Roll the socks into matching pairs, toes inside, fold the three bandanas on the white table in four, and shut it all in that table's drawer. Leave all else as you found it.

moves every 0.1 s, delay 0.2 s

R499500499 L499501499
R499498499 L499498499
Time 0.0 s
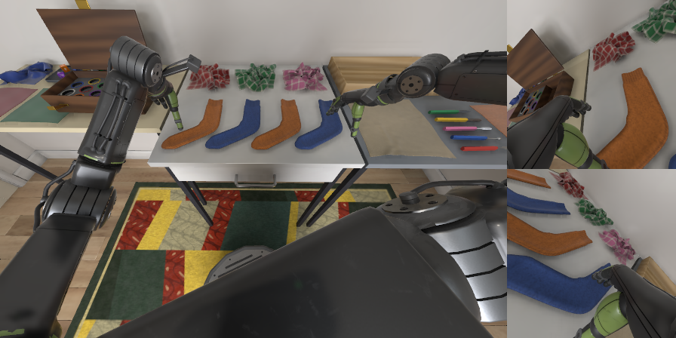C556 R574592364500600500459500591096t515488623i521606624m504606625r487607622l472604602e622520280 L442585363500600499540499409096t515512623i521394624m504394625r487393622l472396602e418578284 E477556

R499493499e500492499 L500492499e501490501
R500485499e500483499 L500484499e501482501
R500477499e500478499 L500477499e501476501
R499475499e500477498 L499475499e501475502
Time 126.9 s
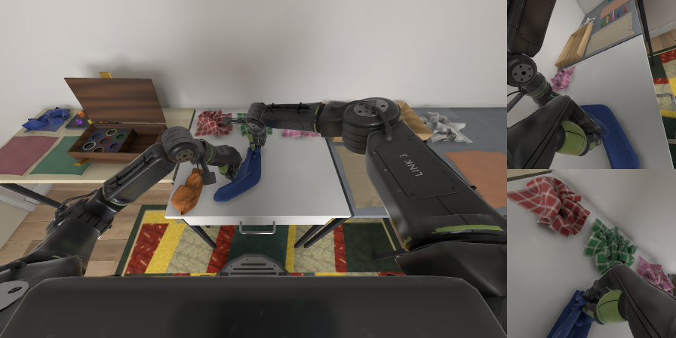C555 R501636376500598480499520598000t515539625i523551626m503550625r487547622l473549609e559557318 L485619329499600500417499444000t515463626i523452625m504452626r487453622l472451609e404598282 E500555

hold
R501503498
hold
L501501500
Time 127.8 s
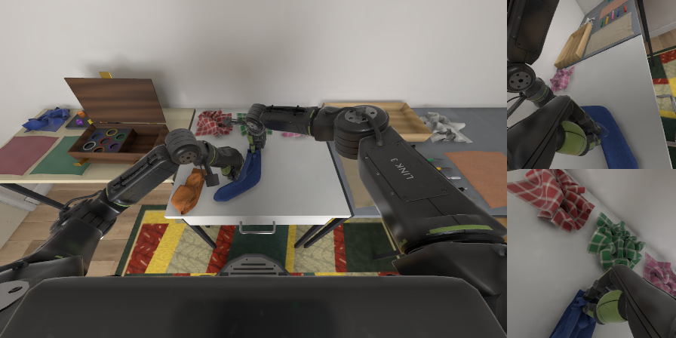C555 R501639377500597476499524597000t515538625i523551626m503550625r487547622l473549609e557560318 L486620329499600500417499444000t515463626i523452625m504452626r487453622l472451609e404599282 E500555

R502504495494500500500t501489499i499514500m500511499r500514500l500519500
R501503495493500500500t501487500i499517500m500514500r501507498l500512500 L500502496
R501502495492500500500t500491500i499515500m500513501r501505499l501506500 L500503492
R502502495492500500500t500497500i500514500m500511501r500505500 L501503489
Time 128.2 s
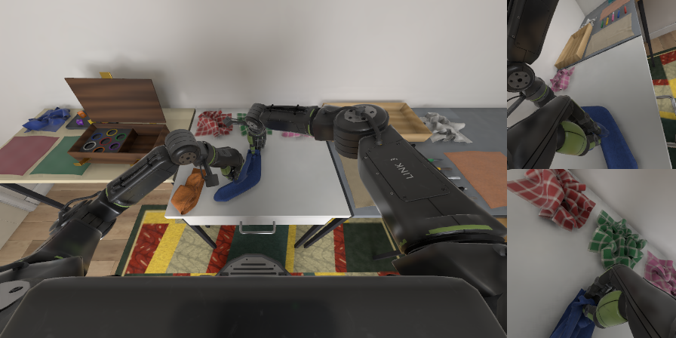C555 R500639376500596472500528596008t515535624i521556625m504558624r487562623l472563610e556560318 L486620329500600500417500444000t515463626i523452625m504452626r487453622l472451609e404599282 E500555

R502502496493500500500i500511501m500509502 L501503489
R502503497495500500500t500501500i500509501 L500504489
R502503497496500500500i500507502 L500504490
Rm500504502 L501503490
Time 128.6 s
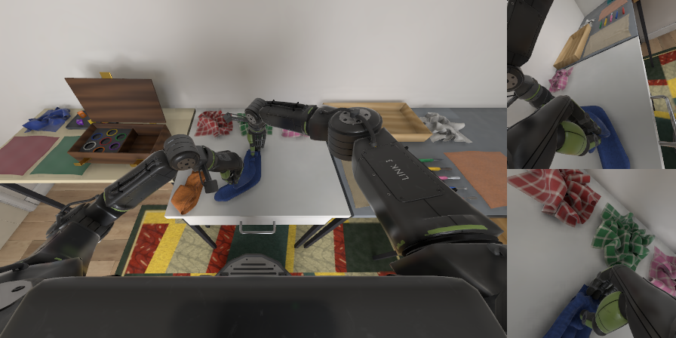C555 R500638374500593462500538593026t515526624i521567623m504568624r487567622l473568610e554561318 L486621325500600500417500444000t515463626i523452625m504452626r487453622l472451609e403600280 E500555

Ri501505502m500503502 L501503490
Ri501504502m500502502 L501504489
Rm500501502 L500504489
Ri500504502m500501502 L500503490
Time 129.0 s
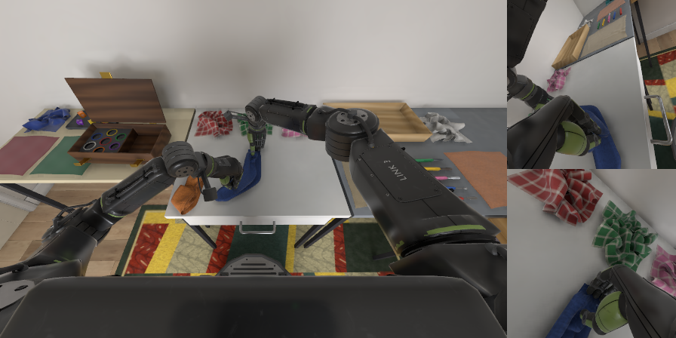C555 R500638374499591459500541591027t515527624i521569624m504570625r487567622l473568610e553562318 L486622321500600500417500444000t515463626i523452625m504452626r487453622l472451609e402600277 E500555

Ri500503502m500501502 L500503490
Rm500501502 L501503489
Rm500501501 L501503489
Rm500501501 L501504490
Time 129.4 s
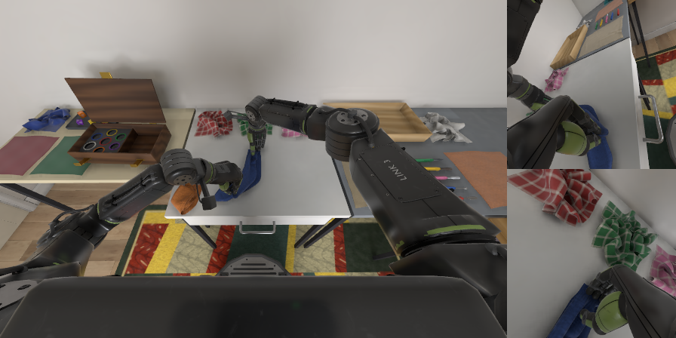C555 R501638374499591460500540591026t515527624i521568626m504568626r487567622l473568610e553562318 L486623317500600500417500444000t515463626i523452625m504452626r487453622l472451609e400601275 E500555

L501504490
Ri501504500
L500501497
Rm499501500
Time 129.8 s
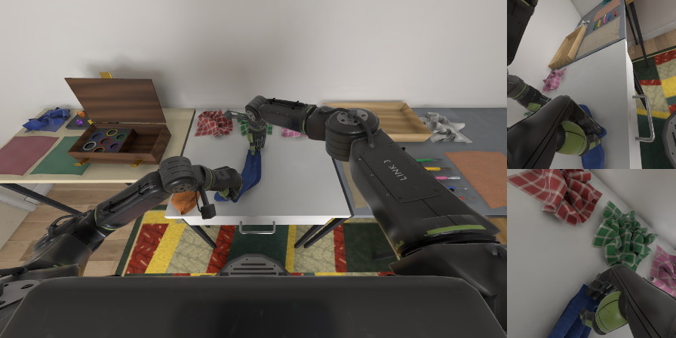C555 R501638374499591460500540591025t515527624i521566626m504567626r487567622l473568610e553562318 L486624313500600500417500444000t515463626i523452625m504452626r487453622l472451609e400602272 E500555

hold
L502500500
Ri500505501 L505500502
L508500505500499500500
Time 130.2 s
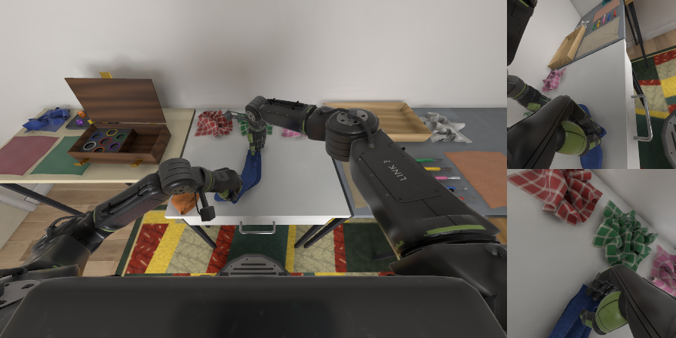C555 R501638374499591459500541591024t515527624i522566625m504566625r487567622l473568610e553562318 L485624312500600500417500444000t515463626i523452625m504452626r487453622l472451609e399602272 E500555

Rm500503500 L509499507
Ri500505501 L509499508501499501500
L508500508
Rm501503501 L507500509500499500500
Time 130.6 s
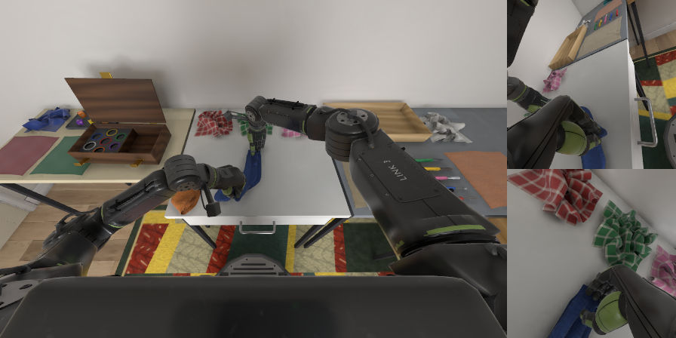C555 R501638374499591459500541591024t515527624i521566625m503566625r487567622l473568610e553562318 L488624315500600500418500443000t515463626i523452625m504452626r487453622l472451609e402603274 E500555

L505500510500498500500
Ri499505501 L504500510
L501502512
L498503513501501500500
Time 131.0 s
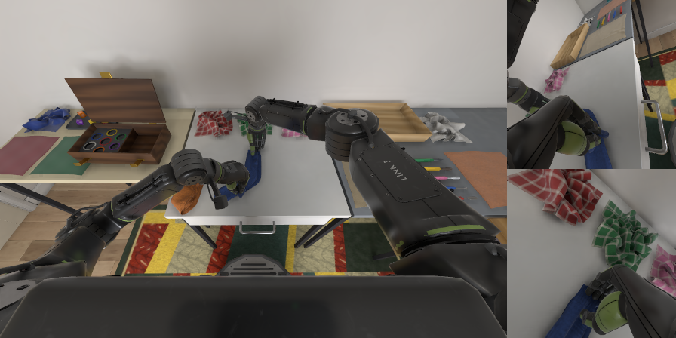C555 R500638374499591459500541591025t515527624i521566625m504567625r487567622l473568610e553562318 L491623319500600500419500441000t515463626i523452625m504452626r487453622l472451609e406603278 E500555

L494505512500502500500
L491507510500502500500
Ri500505502m500502502 L489508505
Ri501505502 L487509500
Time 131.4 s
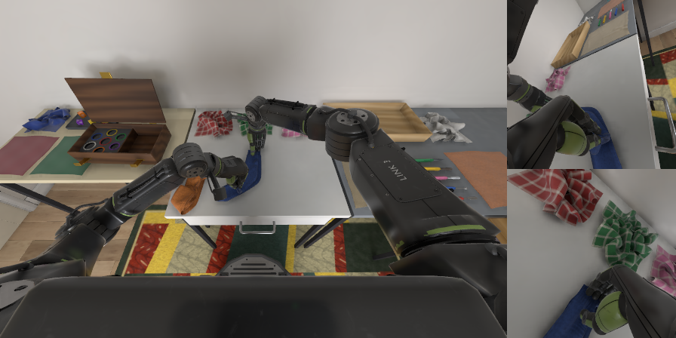C555 R500638374499591459500541591025t515527624i520566625m504567625r487567622l473568610e553562318 L489625325499600500418500443000t515463626i523452625m504452626r487453622l472451609e406602279 E500555

L486509497
L486508497
L488509497
L490509498
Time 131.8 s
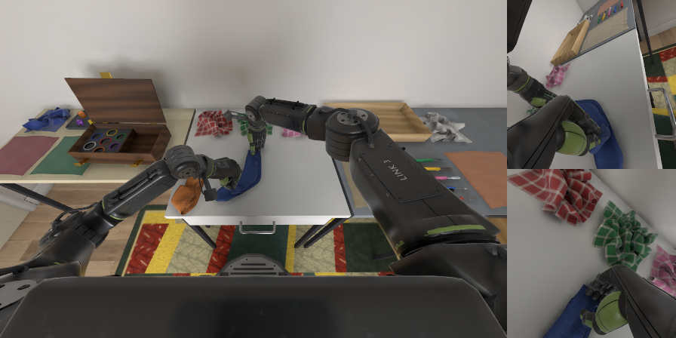C555 R501638374499591459500541591024t515527624i521566626m504567626r487567622l473568610e553562318 L483628325500600500418500443000t515463626i523452625m504452626r487453622l472451609e401601275 E500555

Rm499502500 L491509497
Ri500506500 L493509497
L494508497500501500500
L495508497
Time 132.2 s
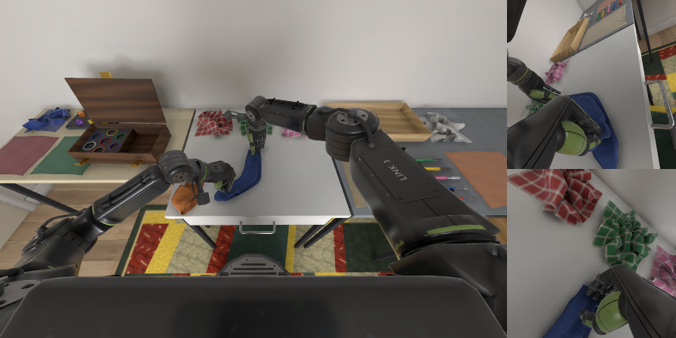C555 R501638374499591459500541591024t515527624i521566626m504566626r487567622l473568610e553562318 L478632324500600500418500443000t515463626i523452625m504452626r487453622l472451609e397600271 E500555

L495508497
Rm500502501 L496507498
L498504498
hold
